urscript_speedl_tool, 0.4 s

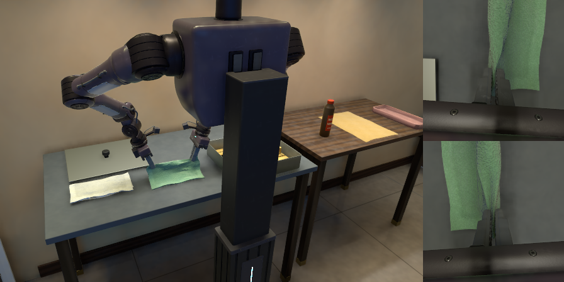R -72 742 1303, -32 94 -14, -39 1 92, 5. L -249 742 1231, 32 94 13, 39 0 -92, 5. Base. Camera 1630, 1 45 89, 100 -2 0

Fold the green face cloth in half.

speedl(in_tool([-0.030, 0.103, 0.076, 0.00, 0.00, 0.00]), a=5) # right
rq_move(255) # right
speedl(in_tool([-0.029, -0.102, 0.076, 0.00, 0.00, 0.00]), a=5) # left
rq_move(245) # left
set_base([0.000, 0.000, 0.000])
